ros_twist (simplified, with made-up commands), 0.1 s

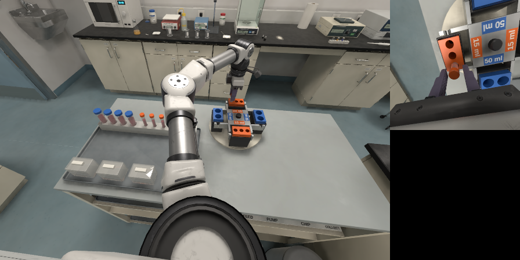R 886 -116 138, 1 0 -100, -100 -5 -1, 34. Base. Head 6 50. Camera 247 8 609, 64 7 -77, 11 -99 0

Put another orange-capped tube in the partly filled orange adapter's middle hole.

twist: {linear: {x: -0.005, y: 0.005, z: 0.073}, angular: {x: 0.00, y: 0.00, z: 0.00}}
gripper: {position: 0.034}
cmd_vel: {linear: {x: 0.000, y: 0.000}, angular: {z: 0.00}}
head: {pan: 0.00, tilt: 0.00}
